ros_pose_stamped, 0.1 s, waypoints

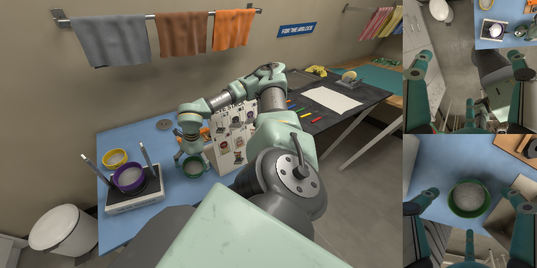R 318 -350 868, 0 0 -100, -54 -84 0, 124, tips 0 -70 147, 61 35 147, -61 35 147. L 477 69 1380, 0 0 -100, 0 -100 0, 142, tips 0 82 147, 71 -41 147, -71 -41 147. Base. Head -54 44. Camera 73 -69 1389, 42 -58 -70, -81 -59 0
right_pose: {position: {x: 0.3184, y: -0.3499, z: 0.8679}, orientation: {x: 0.959, y: -0.284, z: 0.001, w: 0.002}}
right_gripper: {position: 0.1238}
right_thumb: {thumb_x: 0.0000, thumb_y: -0.0697, thumb_z: 0.1465}
right_index: {index_x: 0.0607, index_y: 0.0352, index_z: 0.1468}
right_middle: {middle_x: -0.0605, middle_y: 0.0347, middle_z: 0.1467}
left_pose: {position: {x: 0.4766, y: 0.0691, z: 1.3798}, orientation: {x: -1.000, y: 0.000, z: 0.000, w: 0.000}}
left_gripper: {position: 0.1421}
left_thumb: {thumb_x: 0.0000, thumb_y: 0.0820, thumb_z: 0.1466}
left_index: {index_x: 0.0711, index_y: -0.0410, index_z: 0.1465}
left_middle: {middle_x: -0.0711, middle_y: -0.0410, middle_z: 0.1465}
base: {forward: 0.0000, left: 0.0000, turn_left: 0.000}
head: {pan: -0.942, tilt: 0.768}

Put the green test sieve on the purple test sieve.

right_pose: {position: {x: 0.3182, y: -0.3492, z: 0.8619}, orientation: {x: 0.959, y: -0.284, z: 0.001, w: 0.001}}
right_gripper: {position: 0.1235}
right_thumb: {thumb_x: 0.0000, thumb_y: -0.0693, thumb_z: 0.1465}
right_index: {index_x: 0.0610, index_y: 0.0354, index_z: 0.1468}
right_middle: {middle_x: -0.0607, middle_y: 0.0348, middle_z: 0.1467}
left_pose: {position: {x: 0.4764, y: 0.0686, z: 1.3802}, orientation: {x: -1.000, y: 0.000, z: 0.000, w: 0.000}}
base: {forward: 0.0002, left: 0.0000, turn_left: 0.000}
head: {pan: -0.939, tilt: 0.767}
